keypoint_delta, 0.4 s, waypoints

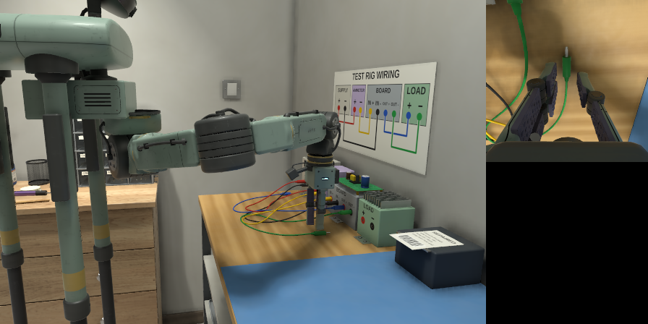R 193 332 904, 0 100 0, 12 0 -99, 26. Base. Camera 1194, 0 19 98, 100 0 0

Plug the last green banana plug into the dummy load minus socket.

R500522500503501475496501526 B499500500
